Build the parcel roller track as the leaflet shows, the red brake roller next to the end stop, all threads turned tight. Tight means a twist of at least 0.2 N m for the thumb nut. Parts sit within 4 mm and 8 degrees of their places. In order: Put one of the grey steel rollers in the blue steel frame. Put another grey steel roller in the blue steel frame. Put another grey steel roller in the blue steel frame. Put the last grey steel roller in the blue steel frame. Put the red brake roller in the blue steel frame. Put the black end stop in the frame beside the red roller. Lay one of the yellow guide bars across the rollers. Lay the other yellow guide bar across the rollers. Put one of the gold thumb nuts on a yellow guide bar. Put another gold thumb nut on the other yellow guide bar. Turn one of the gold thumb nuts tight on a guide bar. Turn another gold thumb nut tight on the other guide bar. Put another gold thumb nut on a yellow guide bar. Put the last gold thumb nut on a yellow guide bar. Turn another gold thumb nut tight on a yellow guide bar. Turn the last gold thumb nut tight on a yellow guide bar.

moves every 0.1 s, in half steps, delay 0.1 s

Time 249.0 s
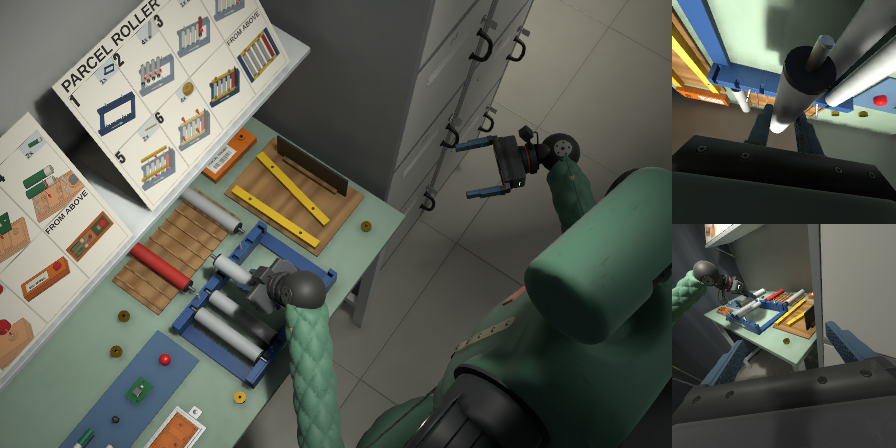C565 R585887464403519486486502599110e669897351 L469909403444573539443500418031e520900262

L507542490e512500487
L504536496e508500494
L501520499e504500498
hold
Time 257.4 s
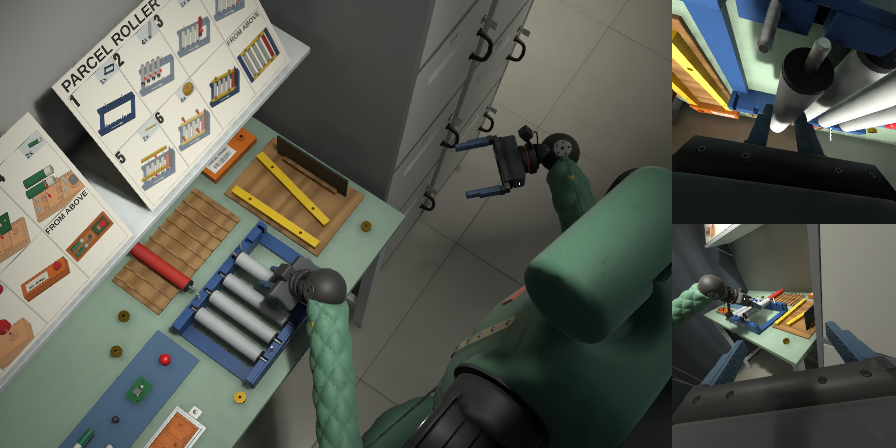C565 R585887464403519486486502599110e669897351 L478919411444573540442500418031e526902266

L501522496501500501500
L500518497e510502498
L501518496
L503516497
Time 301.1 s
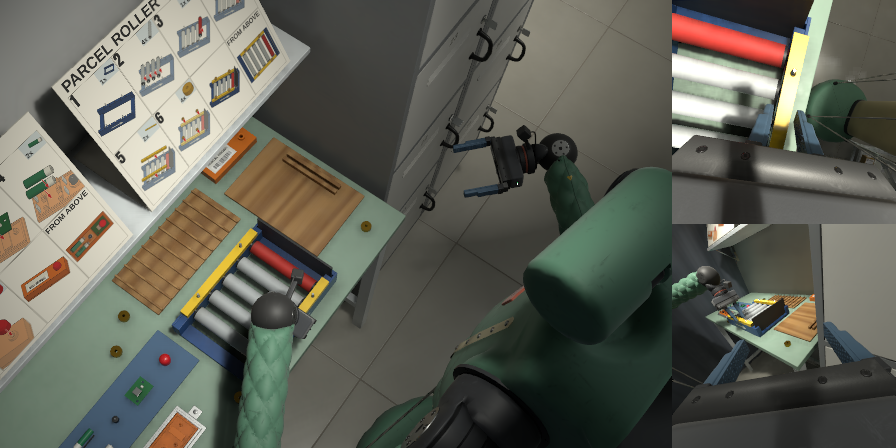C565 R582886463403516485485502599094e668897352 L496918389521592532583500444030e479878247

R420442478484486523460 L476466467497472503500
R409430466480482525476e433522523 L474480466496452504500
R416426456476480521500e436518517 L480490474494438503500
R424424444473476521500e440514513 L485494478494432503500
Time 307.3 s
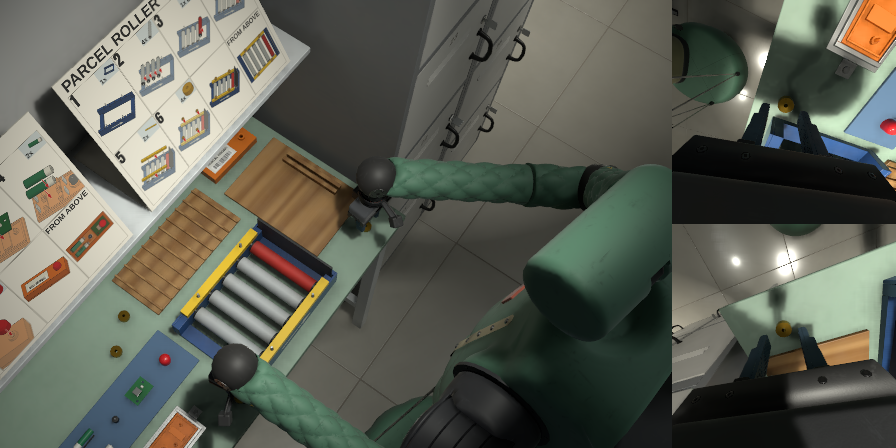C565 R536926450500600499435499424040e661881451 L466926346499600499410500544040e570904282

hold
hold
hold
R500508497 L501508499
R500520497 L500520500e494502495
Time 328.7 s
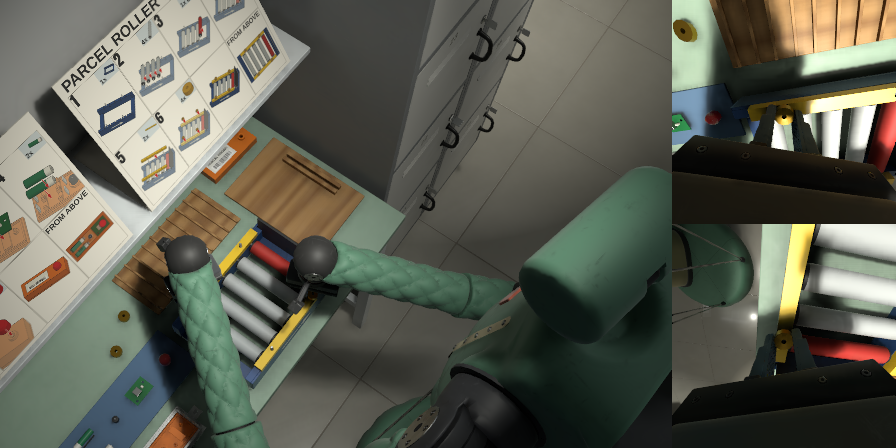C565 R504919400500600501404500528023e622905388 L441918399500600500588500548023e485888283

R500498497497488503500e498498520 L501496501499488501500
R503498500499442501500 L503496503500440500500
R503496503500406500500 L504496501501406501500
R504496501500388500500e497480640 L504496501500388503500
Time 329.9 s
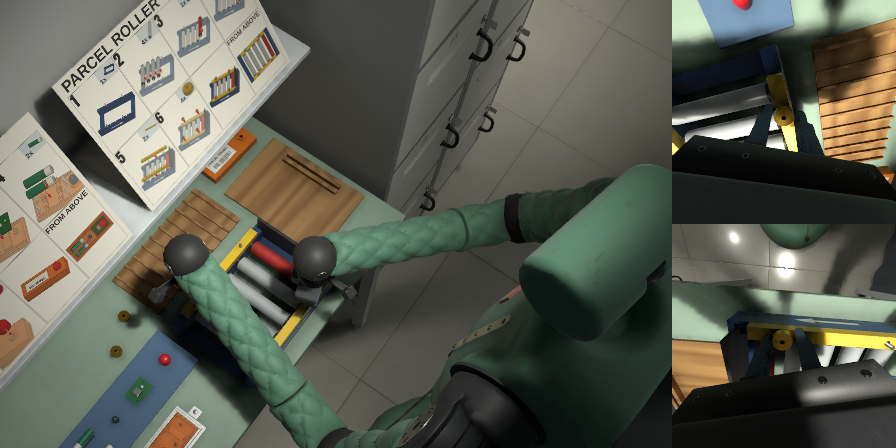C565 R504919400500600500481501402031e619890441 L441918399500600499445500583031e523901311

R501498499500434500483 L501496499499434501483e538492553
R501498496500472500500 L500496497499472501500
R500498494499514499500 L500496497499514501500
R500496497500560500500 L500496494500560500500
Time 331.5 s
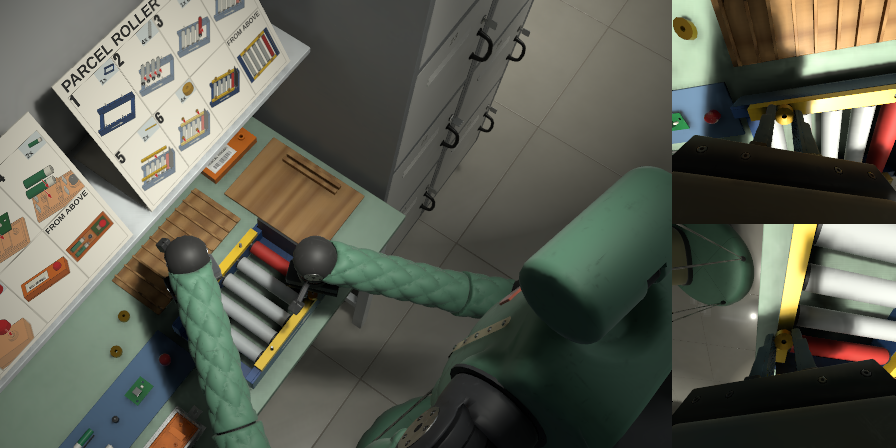C565 R504919400500600501404500527023e623905390 L441918399500600501587500549023e485889283

R500496497499490501500 L500496503499490501500
R503498500499442501500e501496579 L500496503499442501500
R501498501499406501500 L504496501501408501500
R503498503500388500500 L506496500501390501500
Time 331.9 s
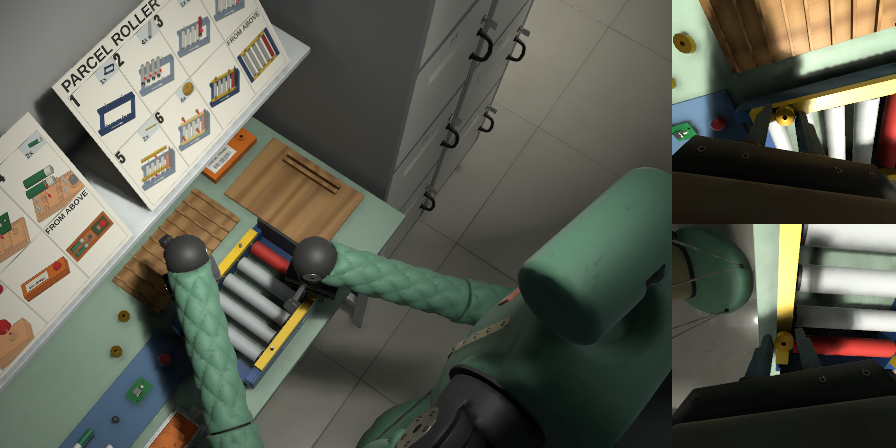C565 R503919400500600501401500515031e623904398 L440918399500600500580500560033e490891286

R504496501500386500500e491470641 L504496498499386501500
R504496498499384499500 L501498499499384501500
R503498500499382499500 L501498499500384503500
R501498499499382499500 L503498500500384503500
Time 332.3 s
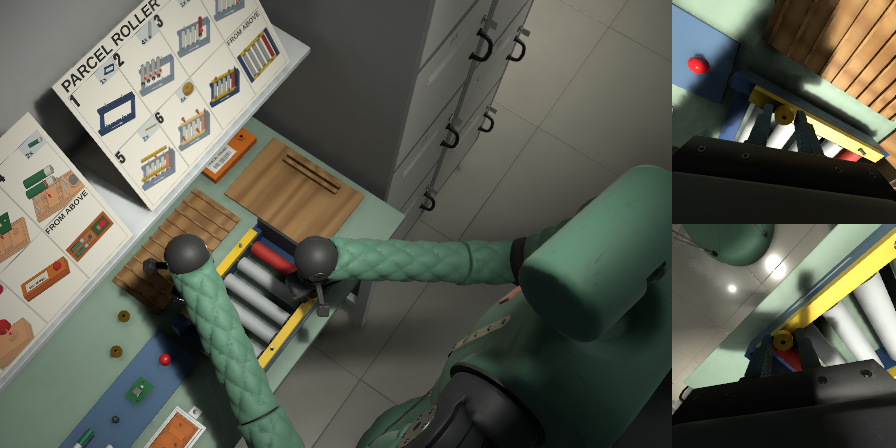C565 R504918400500600500421500438031e622898425 L441918399499600500512500599031e509899298

R503498500499384499500 L503496500500384503500
R503496500499384499500 L503496500501384501500e582508588
R503496500499390499500 L501496499500390503500
R501496499500406500500 L501498499499408501500
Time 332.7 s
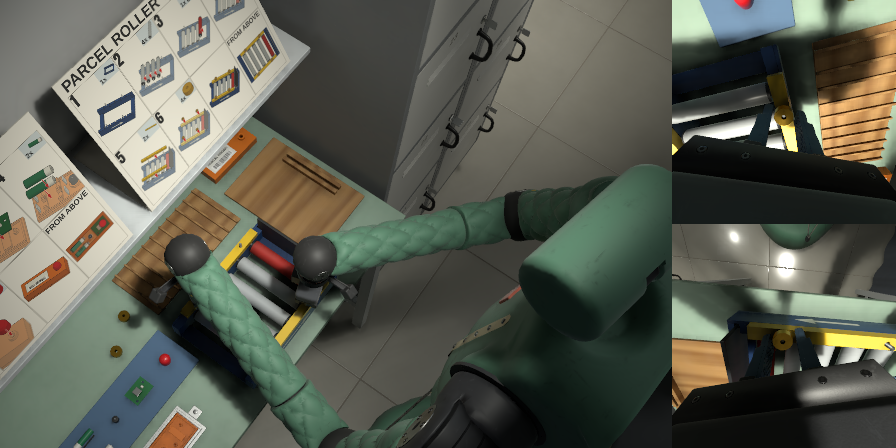C565 R504919400500600500492500400031e618887447 L441918399499600500435500576031e527901315

R501498499500432500500 L503498500499434501500
R500498497500462500500 L501496499500462500500
hold
hold
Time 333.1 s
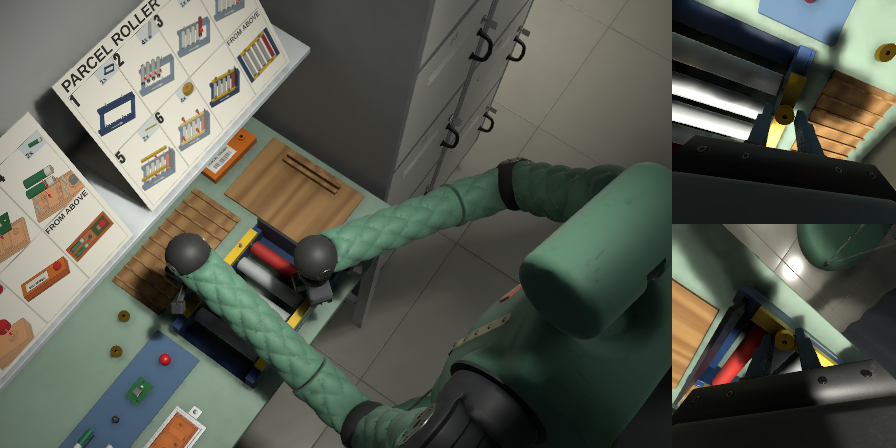C565 R504919400500600501532500405031e616882454 L441918399500600499411500545031e534900322

R500498497500500500500
L500498497
R501498499500502500483 L501498499500502500483
R501496499500512500500 L501498499500512500500
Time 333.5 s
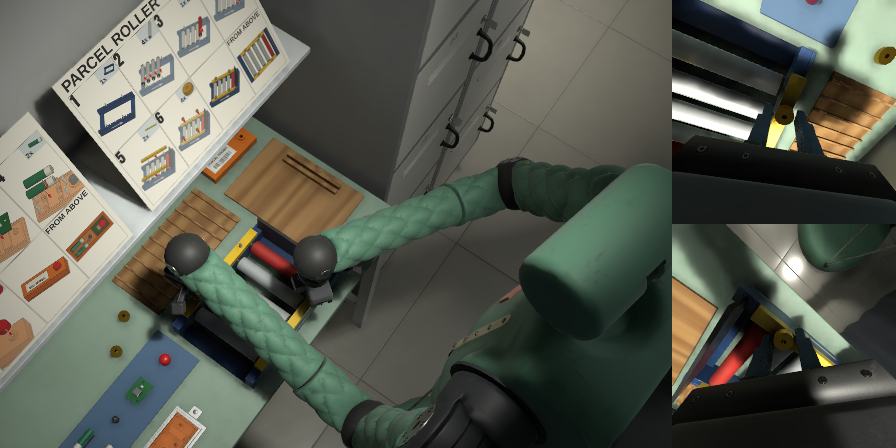C565 R504919400500600500533500405031e616882454 L441918399500600499410500544031e534900322

R501496499500528500500 L501498499500526500500
R500496497500560500500 L500498497500562500500e445502450
R500496497500594500500 L500498497500594500500
R500496497500612500500 L498498496500612500500
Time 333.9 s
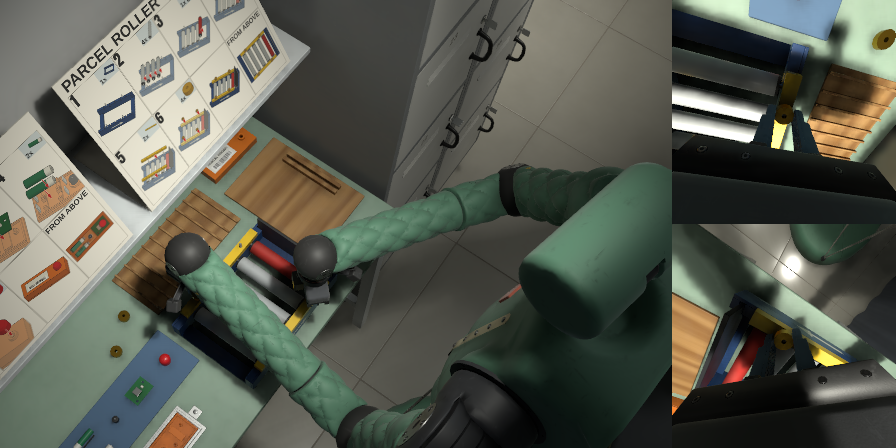C565 R504919400500600500504500400023e618888445 L441918399499600499427500569023e526901313

R500496497499618501500 L500498497500618500500e397488417
R501496496499614501500 L500498497499616501500
R501496496500616503500e511544383 L499498499499618501500
R500496497500618503500 L499498499499618501500
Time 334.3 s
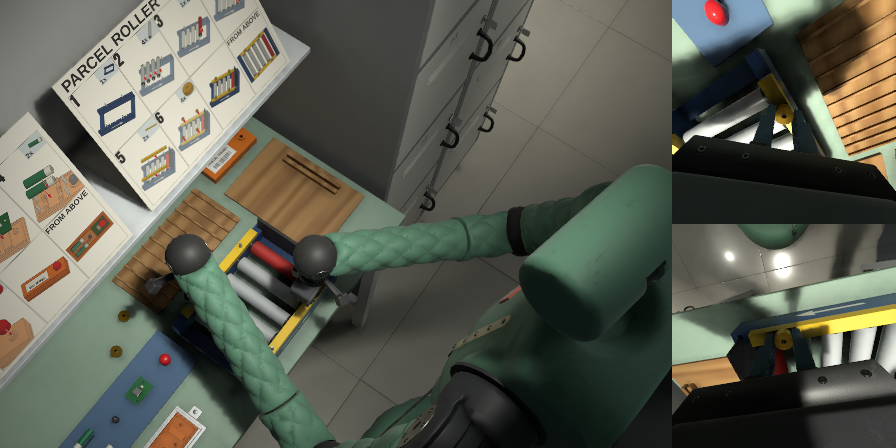C565 R504919400500600500430500429023e623898423 L441918399499600500499500600023e507898296

R500496497499618501500 L499496499499618501500
R500496497497618503500e496530361 L500496500499618501500
R500496497497612503500 L500496500499612501500
R500496497500596503500 L500498500497596500500
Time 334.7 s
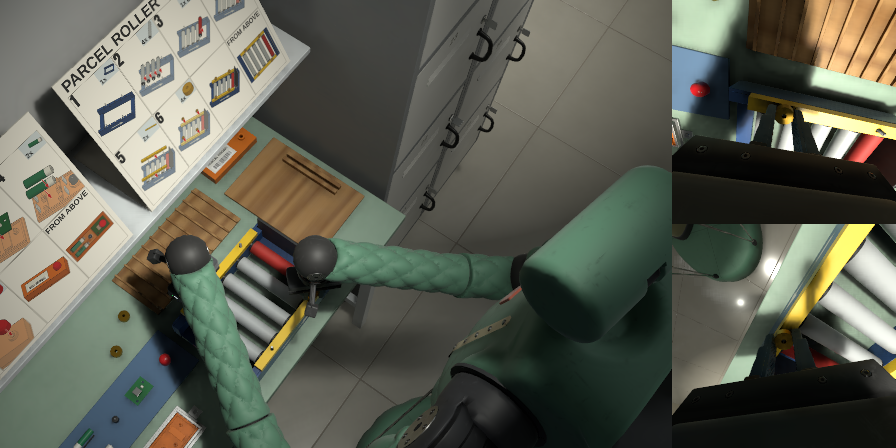C565 R504919400500600501400500503023e623904395 L441918399499600501573500568023e488890284

R500496497500566503510e486506417 L500498500499568501510
R500498497497526503508 L501498501499528501508
R500498497497488503500 L501498501499488501500
R500498497499442501500e501494576 L503498503500442500500
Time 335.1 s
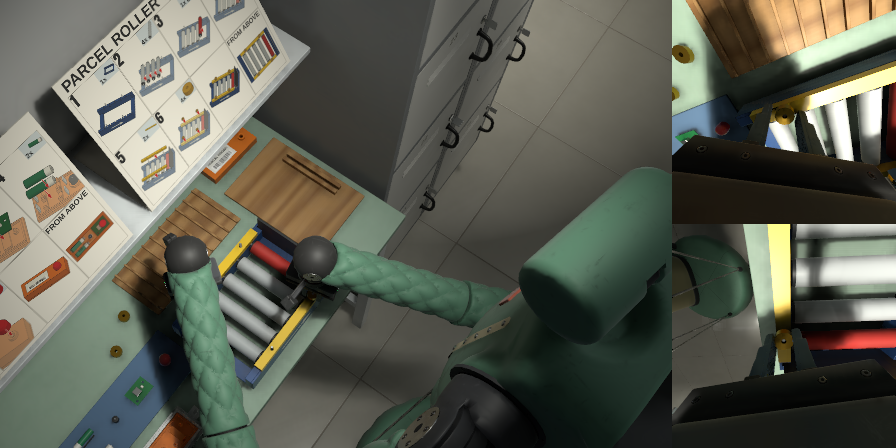C565 R504919400500600501408500539033e622905386 L441918399499600500593501537031e482887282

R501498499500406500500 L504496501501406501500
R504498501500386500500 L504496501500388503500
R504498501497384500500 L503496500499386501500
R503496500499382499500e487462639 L501498499500384500500
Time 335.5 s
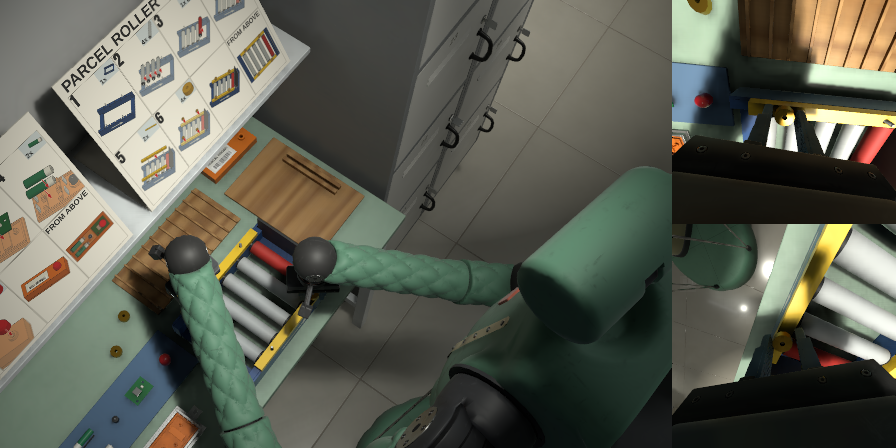C565 R504919400500600501403500475031e624902411 L441918399499600500551501586031e498895291

R501496499499384499500 L503498497501384501500
R501498499499384499500 L501496499500384503500
R503498500499384499500 L503496500499386501500
R503496500500384500500 L503496500499384501500
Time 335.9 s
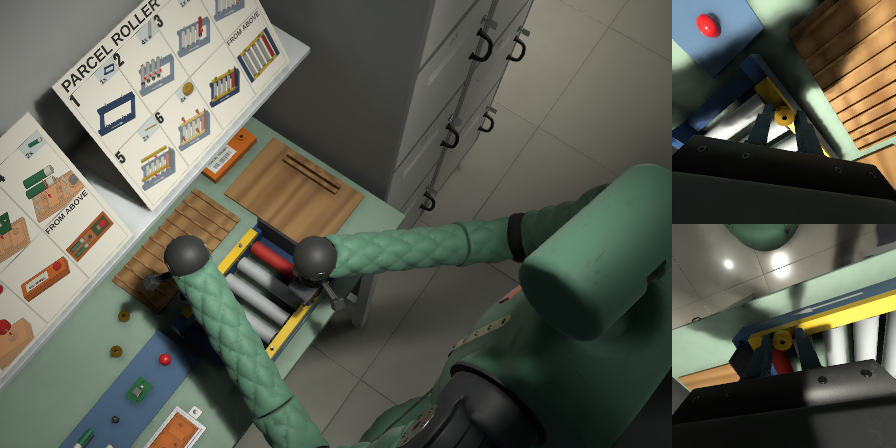C565 R504919400500600500452500412031e620892437 L441918399499600500472500596031e518900306

R503496500499386499500 L503498500500386503500
R501498499499406499500 L503498500500408503500e562498575
R501498499499432499483 L501496499500434503483
R503498497500472500500 L500496497499474501500
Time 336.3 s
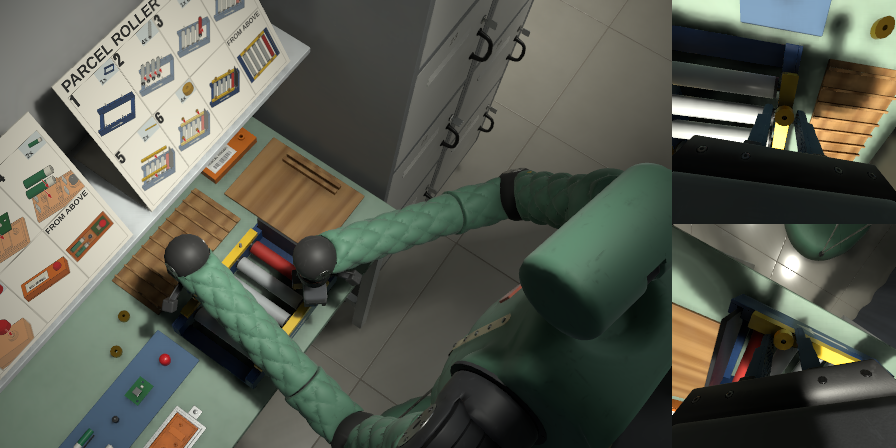C565 R504919400500600500522500402031e616883453 L441918399500600499416500554031e533901320

R501496496500514500500 L500496497500514500500
R500496497500560500500 L500496497500560500500
R500496497500594500500 L500496497500594500500e419500432
R500496497500612500500 L498496496500612500500
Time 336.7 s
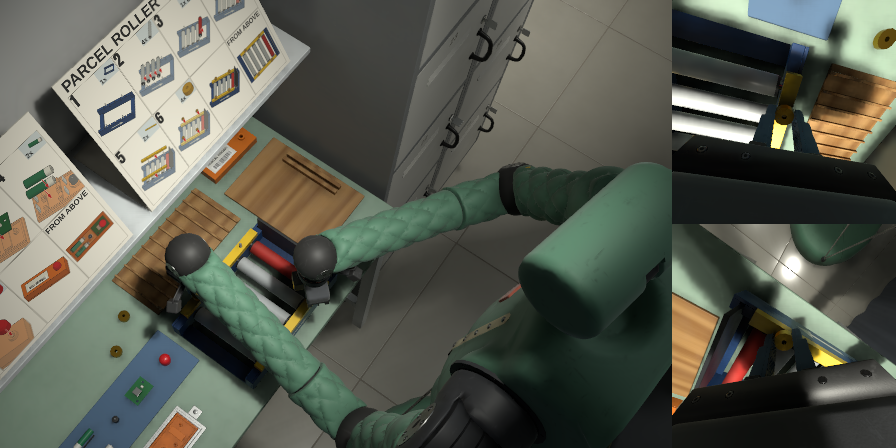C565 R504919400501600500504500400023e618888445 L441918399499600499427500569023e526901313

R498496496500618503500e519550399 L498496496499618501500
R500496497500616503500 L498496496499616501500
R500496497500616503500 L499496499499616501500
R500496497499620501500 L499496499497618500500
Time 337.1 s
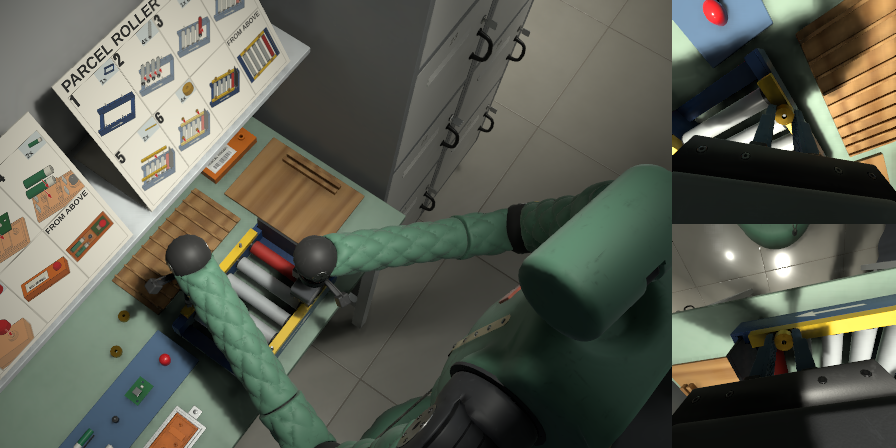C565 R504919400500600501430501429023e623898423 L441918399499600500500500600023e507898296

R500496497499618501500 L499496499497616500500
R500496497500618503500e496530364 L497496500499616501500
R500496497500614503500 L499496501499614501500
R500496497497596503500 L499496501499594501500
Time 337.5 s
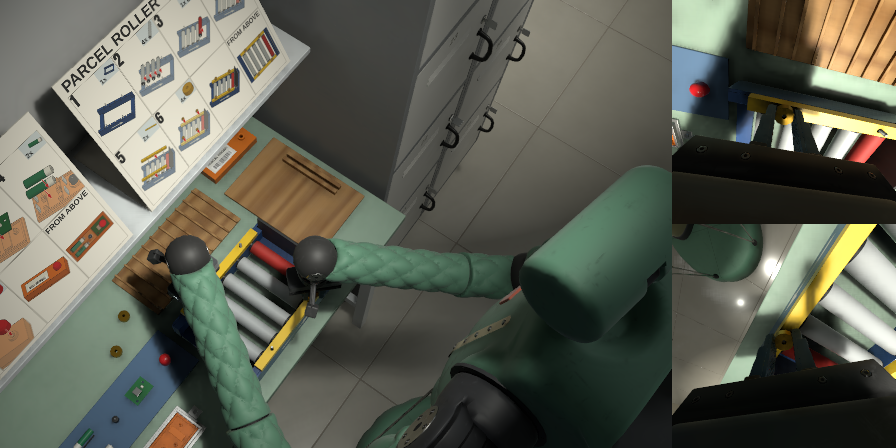C565 R504919400500600501400500502023e623904397 L441918399500600500573500569023e488890285

R500496497497570503510e486506414 L499496501499568501510
R500496497497528503508 L500496503499528501508
R500496497499488501500 L500496503500490500500
R501498501499442501500 L501496501501442501500
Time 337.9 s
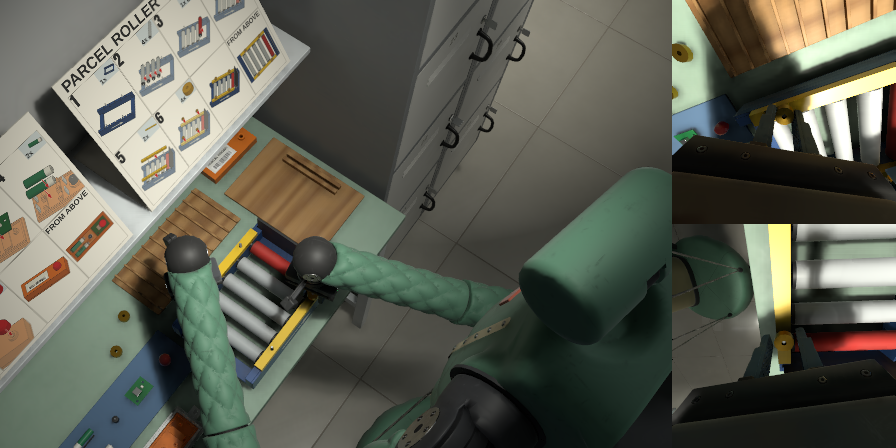C565 R504919400500600501408500540031e622905386 L441918399500600500593500536031e481887282

R504498501500408500500e503486619 L504496501500406503500
R506496503500390500500 L504494501499390501500
R504496501500386500500 L504496501499386501500
R503498500499384499500 L501498499500384503500
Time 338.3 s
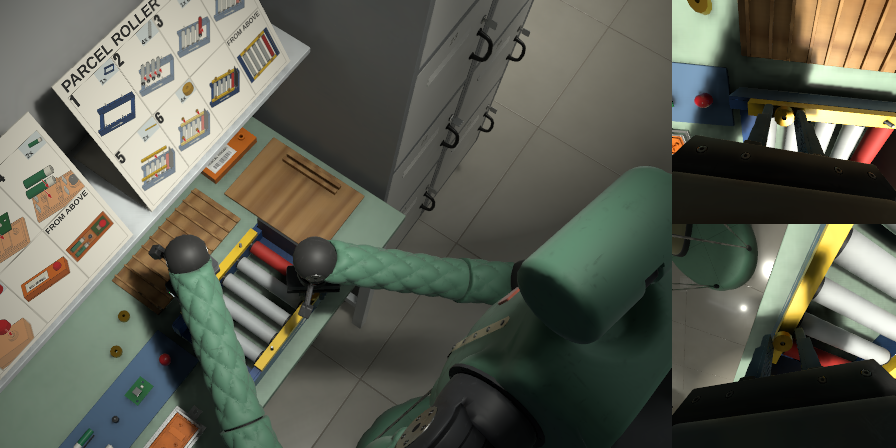C565 R504919400500600501401500485031e624903406 L441918399499600500559501580031e494893288

R501498499499386499500 L503498497500386503500
R501498499499386499500e475452626 L501496499501386501500
R501498499499384499500 L503496500501386501500
R503496500499386499500 L503496500500386503500e579508585
